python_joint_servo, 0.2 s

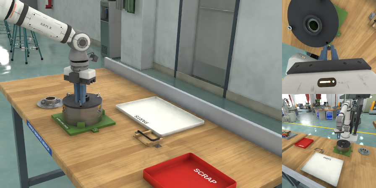R joints -1 7 110 0 63 -34, 494 4 131, 0 0 -100, 56 -83 0, 12. Torso joints 347. Camera 98 -1075 580, 49 80 -35, 86 -51 4
arm.servo_j([-0.009, 0.126, 1.919, -0.001, 1.097, -0.591])
arm.gripper.move(0.012)
torso.move(0.347)

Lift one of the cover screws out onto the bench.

arm.servo_j([0.087, 0.121, 2.002, -0.002, 1.021, -0.685])
arm.gripper.move(0.000)
